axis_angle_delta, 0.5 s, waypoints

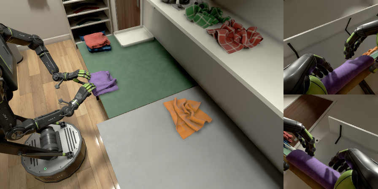R 455 -51 824, 75 44 -49, 42 24 87, 58, tips 15 11 124, 21 83 125, 4 83 125, -13 84 122, -28 86 109. L 454 47 820, 75 -44 -49, -43 25 -87, 58, tips 15 -11 124, 21 -83 125, 4 -83 125, -13 -84 122, -28 -86 110. Base. Camera 398 -1005 1803, 28 59 -76, 90 -43 0

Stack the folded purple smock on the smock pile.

right position: 3.5 0.0 0.6; gripper: 5.8; thumb: 0.0 0.0 0.0; index: 0.0 0.0 0.0; middle: 0.0 0.0 0.0; ring: 0.0 0.0 0.0; little: 0.0 0.0 0.0
left position: 3.5 0.0 0.6; rotation: 0.00 0.97 0.26 0.1; gripper: 5.8; thumb: 0.0 0.0 0.0; index: 0.0 0.0 0.0; middle: 0.0 0.0 0.0; ring: 0.0 0.0 0.0; little: 0.0 0.0 0.0
base: 0.0 0.0 0.0
